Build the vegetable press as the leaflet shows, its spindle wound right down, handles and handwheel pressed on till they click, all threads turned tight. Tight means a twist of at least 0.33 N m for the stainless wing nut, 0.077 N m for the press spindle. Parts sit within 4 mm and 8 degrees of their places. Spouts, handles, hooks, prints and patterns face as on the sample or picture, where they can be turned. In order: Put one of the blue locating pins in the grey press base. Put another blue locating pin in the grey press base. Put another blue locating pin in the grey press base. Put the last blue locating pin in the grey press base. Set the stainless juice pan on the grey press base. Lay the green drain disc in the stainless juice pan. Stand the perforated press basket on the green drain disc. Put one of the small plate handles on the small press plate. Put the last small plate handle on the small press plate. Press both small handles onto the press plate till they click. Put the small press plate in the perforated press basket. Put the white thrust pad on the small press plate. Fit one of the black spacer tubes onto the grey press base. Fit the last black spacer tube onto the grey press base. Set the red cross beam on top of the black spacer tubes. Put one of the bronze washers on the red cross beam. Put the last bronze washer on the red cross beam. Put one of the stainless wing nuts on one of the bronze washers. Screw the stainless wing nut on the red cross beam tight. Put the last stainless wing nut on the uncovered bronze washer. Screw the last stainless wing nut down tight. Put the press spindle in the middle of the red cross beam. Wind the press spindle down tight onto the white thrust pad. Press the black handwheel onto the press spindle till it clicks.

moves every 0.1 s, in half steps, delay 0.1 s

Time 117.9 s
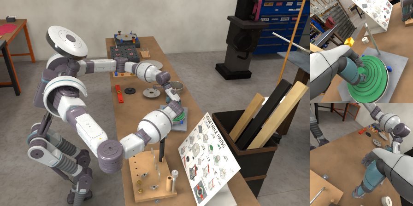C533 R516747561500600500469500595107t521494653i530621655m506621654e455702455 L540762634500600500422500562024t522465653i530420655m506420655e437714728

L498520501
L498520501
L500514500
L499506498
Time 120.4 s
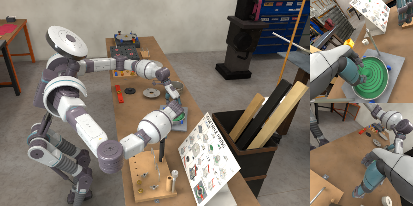C533 R516747561500600500469500595107t521494653i530621655m506621654e455702455 L538754637500600501426499567030t522467653i530417655m506417654e436711730

L457490577506534508500t500499500i500501500m500501500
L459498581507536507500t501496499i500503499m500501500
L466500580507536507500t500499500i500501500m500501500e472490527
L479502581509536509500t500498500i500503500m500501500e483486517
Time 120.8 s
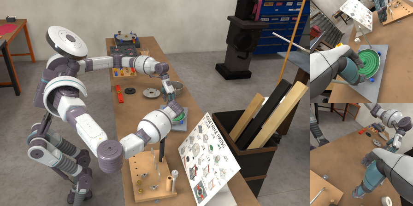C533 R516747561500600500469500595107t521494653i530621655m506621654e455702455 L529752653497600506444493582024t521464653i530421654m506419654e429709737

L491502580510536507500t501492498i500506499m500503499
L501504578509536506500t500500501i500499500m500501500
L508502577511536505500t500501500i500498500
L516502577511536505500t499504501
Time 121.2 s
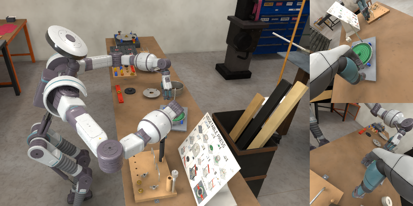C533 R516747561500600500469500595107t521494653i530621655m506621654e455702455 L527752670495599513467486593018t522461653i530423654m506421654e426707740

L520502577511538505500
L524502576511538502500e524480483
L527500576511536502500e525478480
L529500575511536502500e527478476
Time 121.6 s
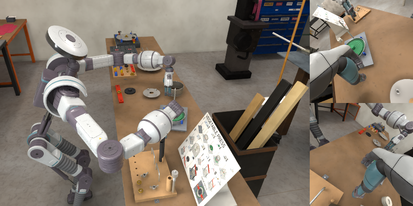C533 R516747561500600500469501595107t521494653i530621655m506621654e455702455 L531752686498598520493479598022t521463653i530421654m506421654e429705737

L532502576512536499500e530478474
L533506577512536499500e529480472
L533508577512536499500e532480470
L532512576512536499500
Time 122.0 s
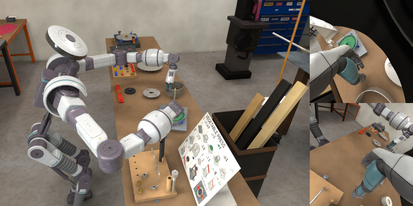C533 R516747561500600500469501595107t521494653i530621655m506621654e455702455 L537753703505596526518473595022t521463653i530421654m506421654e435701732

L529516568510532497500
L520522549508524497500
L512524531506514498500
L506516515504508499500
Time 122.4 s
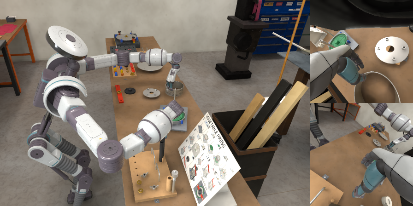C533 R516747561500600500469501595107t521494653i530621655m506621654e455702455 L542756715512595529536468588022t521463653i530421654m506421654e440699727

hold
hold
L500502500
L500516500502500499500
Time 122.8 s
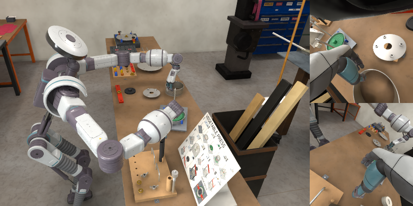C533 R516747561500600500469500595107t521494653i530621655m506621654e455702455 L543758716513594530538467586022t521463653i530421654m506421654e441699726

L500534500503500498500
L501550502
L501556502
L500546500
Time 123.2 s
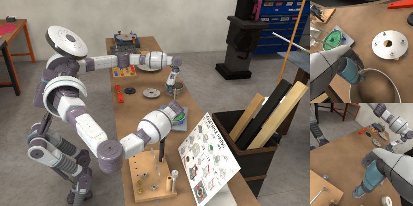C533 R516747561500600500469500595107t521494653i530621655m506621654e455702455 L543765717513594532538466586022t521463653i530421654m506421654e441702726

L499532498t500498500i500501500m500501500
L500514500t500495500i500504500m500504500e500500500
hold
Lt500495500i500504500m500504500
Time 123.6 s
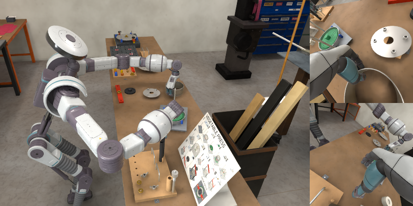C533 R516747561500600500469500595107t521494653i530621655m506621654e455702455 L543771717513594532538466586017t521460653i530423654m506423654e441705725

Lt500496500i500504500m500504500
L500502500t500496500i500504500m500504500
Lt500496500i500505500m500504500
Lt500496500i500505500m500504500
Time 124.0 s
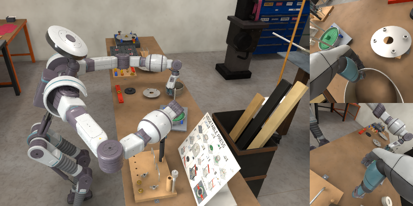C533 R516747561500600500469500595107t521494653i530621655m506621654e455702455 L543771717513594532538466586007t522455653i530428654m506428654e441705725

Lt500496500i500505500m500504500
Lt500496500i500503500m500504500
Lt500501500i500500499m500505500
L500498500t501492497i500506498m500502499
L500488500t502477491i500516494m500506496
L500472500t504465484i499523490m501510494
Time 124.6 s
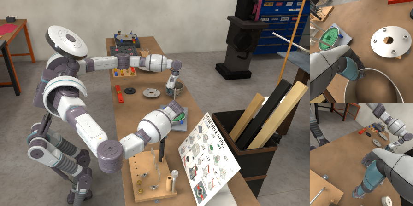C533 R516747561500600500469500595107t521494653i530621655m506621654e455702455 L543771716513594531538466586001t522453653i530431654m506432655e441705725

L499444496t504465483i499524488m501512493
L497422490i497525488
L495400479502502499500i496523489e499456508
L491394467503506500500t505467484i499524489e499450506
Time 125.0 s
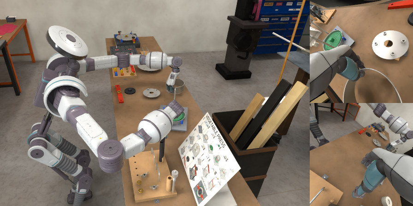C533 R517747561500600500469500595107t521494653i530621655m506621654e455702455 L543762716513594531538467586000t521450652i530433654m506432654e441701726

L489396454504508499500e502452503
L487406440504510499500e504458499
L486412432502510499500e503464498
L484418426502512499500e505466494
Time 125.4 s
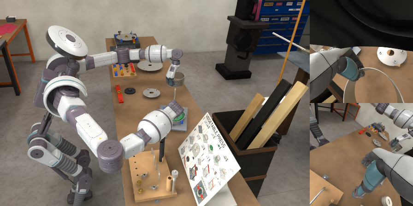C533 R516747561500600500469500595107t521494653i530621655m506621654e455702455 L541741707515594530543466584000t521449652i528432654m506433654e441692727

L481424418502512499500e509470489
L480430413502514499500e511472485
L480436409502514499500e512476482
L478444407502514499500e512462482
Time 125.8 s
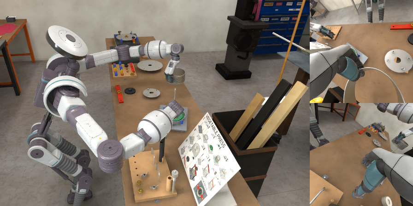C533 R516747561500600500469500595107t521494653i530621655m506621654e455702455 L538726690518594528550466580000t521449652i528433654m506433653e443686725

L479448405503516500500e511448477
L478450403502516499500e518454473
Re499496498 L477454401502516499500e520470469
L475460400502516499500e520478466
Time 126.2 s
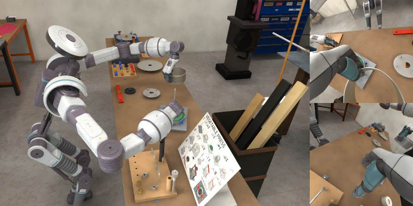C533 R516747561500600500469500595107t521494653i530621655m506621654e455702455 L534715670521594526559466574000t521449652i528433654m506433653e446678720

L477466399502516499500e518456463
L475484395502516499500e520462459
L476502397502516499500e519484462
L475526400500516497500e525508460
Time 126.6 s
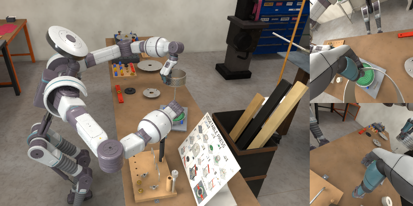C533 R516747561500600500469500595107t521494653i530621655m506621654e455701455 L530709649523594524567466566000t521449652i528433654m506433653e451671712

L480558413502514499500e521530468
L485562427500512497500e516526474
L485590447500510500500i501525488m501510495e511546485
L489596461499508498500e511548487
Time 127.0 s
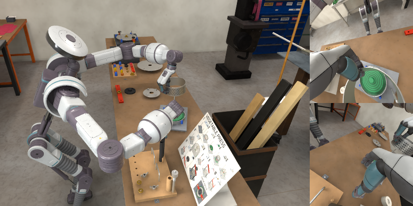C533 R516747561500600500469500595107t521494653i530621655m506621654e455701455 L526720630526594522573466559000t521449652i528433654m506433653e455676705

L492600471e505548494
L493602480500502497500e502550499
L496598488500502497500e500550500
L497590492e498546501
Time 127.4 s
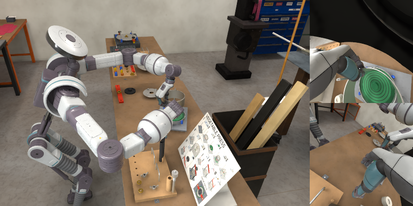C533 R516747561500600500469500595107t521494653i530621655m506621654e455701455 L524741623526595520576467556000t522449652i530433654m506433653e457687703

L498566497e498532501
L497542500e498520501
L497516500502500496500e498506501
L497504500e500502500
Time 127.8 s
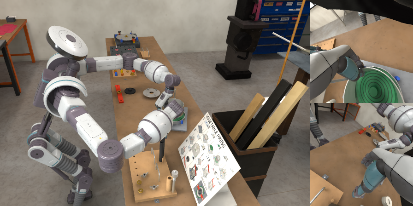C533 R516747561500600500469500595107t521494653i530621655m506621654e455701455 L524757622526595519576468556000t522449652i530433655m506433654e457695703

Le500498500
hold
L500494500502500496500
hold
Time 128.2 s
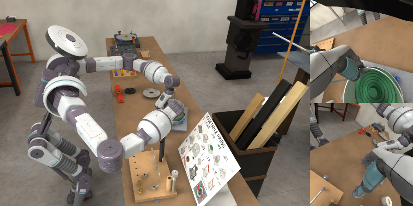C533 R516747561500600500469500595107t521494653i530621655m506621654e455701455 L524758622526594520576467556000t522449652i530433654m506433654e457696703

hold
L500500500503500498500
L503506500503500500500
L504510499502498503500
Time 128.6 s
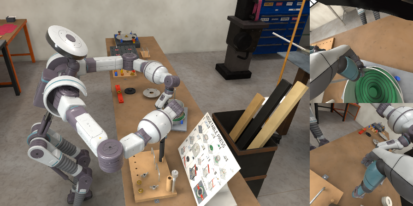C533 R516747561500600500469500595107t521494653i530621655m506621654e455701455 L524758623527594520576467556000t522449652i530433654m506433654e457696703

L504510499502498503500
L502506499
L500502500
L497504500
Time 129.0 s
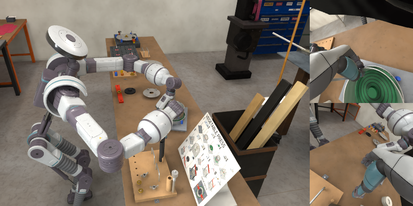C533 R516747561500600500469500595107t521494653i530621655m506621654e455701455 L525761623523595520577469556000t522449652i530433654m506433654e458698701

L497510500
L497516500
L500514500e502504499
Lt505468485e502498499
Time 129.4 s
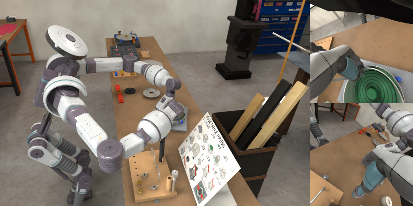C533 R516747561500600500469500595107t521494653i530621655m506621654e455701455 L524763623523595521577469556000t522449652i530433654m506433654e458699701

L500500500
hold
hold
L500502500500500500500t503476490i499519492m500508496
